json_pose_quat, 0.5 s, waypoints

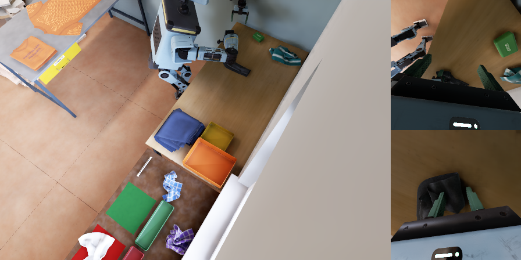R 439 -75 26, -2 -20 -98, 10 97 -20, 48. L 574 149 180, -9 -23 -97, 93 -38 0, 110. Base. Camera -30 -1452 1725, 4 39 -92, 99 -17 -3
{"right": {"position": [0.439, -0.075, 0.026], "rotation": [0.007, -0.049, -0.994, 0.101], "gripper": 0.048}, "left": {"position": [0.574, 0.149, 0.180], "rotation": [0.069, 0.824, 0.553, -0.102], "gripper": 0.110}, "base": [0.000, 0.000, 0.000]}

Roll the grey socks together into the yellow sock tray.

{"right": {"position": [0.439, -0.075, 0.020], "rotation": [0.006, -0.049, -0.994, 0.101]}}
